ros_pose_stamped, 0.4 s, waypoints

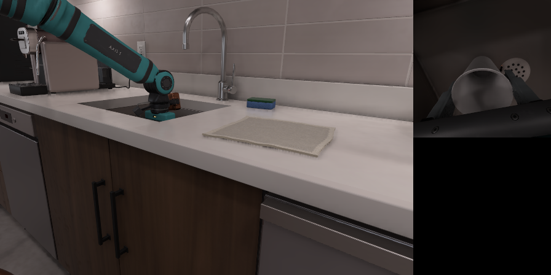R 762 -77 738, 0 -1 -100, 0 100 -1, 77. Camera 129 -777 1041, 76 59 -28, 62 -79 2
pose: {position: {x: 0.7617, y: -0.0767, z: 0.7375}, orientation: {x: 0.000, y: -1.000, z: 0.003, w: 0.001}}
gripper: {position: 0.0767}

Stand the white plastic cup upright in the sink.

pose: {position: {x: 0.7630, y: -0.0767, z: 0.7228}, orientation: {x: 0.000, y: -1.000, z: 0.000, w: 0.000}}
gripper: {position: 0.0755}
